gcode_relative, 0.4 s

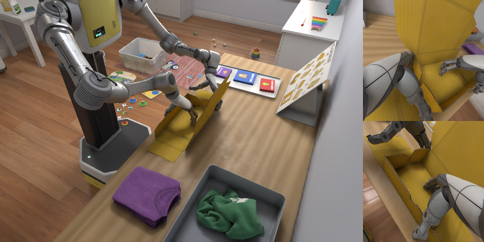R 556 -38 788, -19 -8 -98, 89 39 -21, 104, tips 8 -20 128, 26 112 133, 6 116 131, -11 115 131. L 598 103 812, -35 -68 -64, -94 24 26, 104, tips 6 39 115, 23 -146 109, 6 -143 113, -12 -144 108. Base. Camera 1020 -849 1633, -36 64 -68, 87 49 0

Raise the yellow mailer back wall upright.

T2 G91 G1 X-0.2 Y-16.0 Z5.0 A0.6 B2.6 C9.2 S103.7
T2 M100 (index) 1.3 2.1 1.7
